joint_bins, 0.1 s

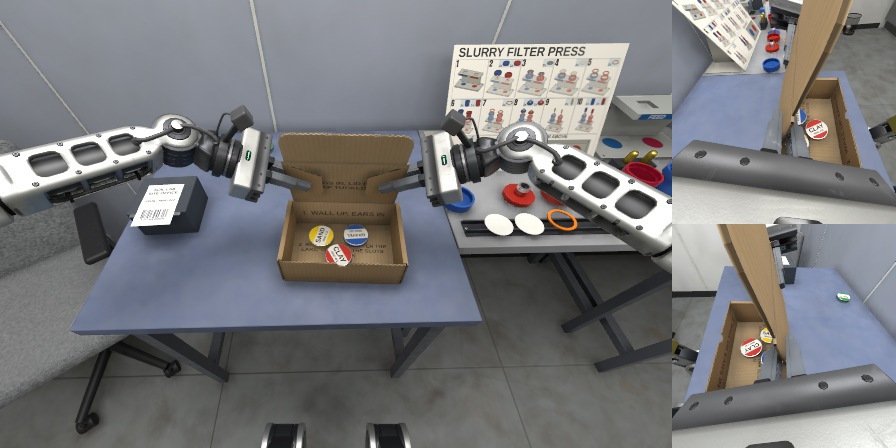R joints 47 46 -56 92 -68 51 -81, 491 -89 158, 15 86 -48, 96 -1 28, 7. L joints 66 45 -83 88 -48 42 -91, 495 59 159, 10 -87 -48, -96 4 -28, 7. Torso joints 432. Base. Head 0 52. Camera 115 0 518, 62 0 -79, 0 -100 0

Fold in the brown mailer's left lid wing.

114 134 132 141 122 110 110 12 116 134 133 140 122 112 109 12 128 128 128 128 128 128
